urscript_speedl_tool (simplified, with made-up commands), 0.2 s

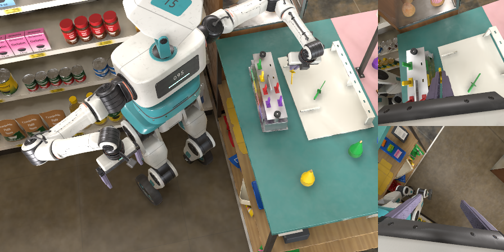R -316 1441 653, 0 100 0, -76 0 -64, 128. L 372 1568 1202, -12 91 40, 99 9 8, 7. Base. Camera 1728, -5 86 50, 100 6 0

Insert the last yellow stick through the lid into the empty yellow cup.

right: speedl(in_tool([0.000, 0.000, 0.000, 0.00, 0.00, 0.00]), a=5)
right: rq_move(0)
left: speedl(in_tool([0.006, -0.022, -0.019, -0.02, 0.29, -0.03]), a=5)
left: rq_move(255)
set_base([0.000, 0.000, 0.00])
